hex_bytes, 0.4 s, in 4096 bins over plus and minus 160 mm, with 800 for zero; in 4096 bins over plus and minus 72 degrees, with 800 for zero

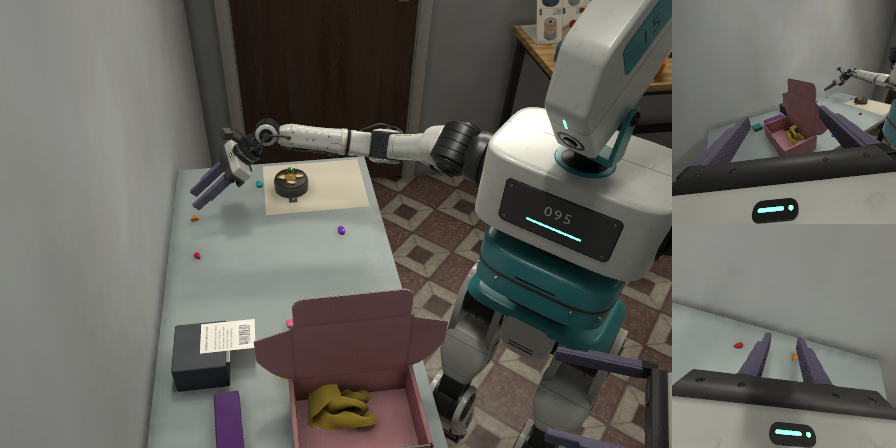R -362 980 1189, -74 64 -22, -29 0 96, 47. L 331 767 477, -93 12 36, 35 -6 93, 128. Base. Camera 1085, 0 67 74, 100 0 0

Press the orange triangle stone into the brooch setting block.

6619C39807AE7F9853A1A800800800800800800000800800800
